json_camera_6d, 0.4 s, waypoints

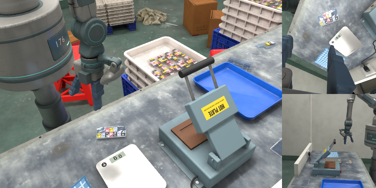R -144 35 791, -2 84 54, 84 30 -45, 90. Camera 762, -6 -76 -64
{"arm": {"position": [-0.144, 0.035, 0.791], "rotation": [0.542, -0.444, 0.714, 0.840, 0.302, -0.450], "gripper": 0.090}}

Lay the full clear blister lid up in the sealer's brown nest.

{"arm": {"position": [-0.144, 0.063, 0.847], "rotation": [0.702, -0.130, 0.701, 0.656, 0.502, -0.564], "gripper": 0.090}}
